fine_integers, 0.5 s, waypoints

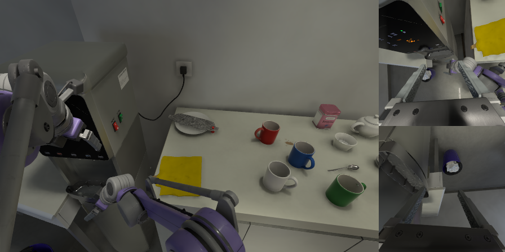R 371 412 132, 3 63 -78, -98 17 10, 80. L 369 328 506, 45 22 -86, -1 -97 -25, 80. Camera 42 8 854, 77 7 -64, 9 -100 0
37136,41202,13168,-16372,20234,6873,8000,36931,32833,50555,-28133,990,-6745,7959

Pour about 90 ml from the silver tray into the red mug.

41010,46030,7949,-18159,17542,6212,8000,36937,32837,50547,-28140,993,-6745,7959
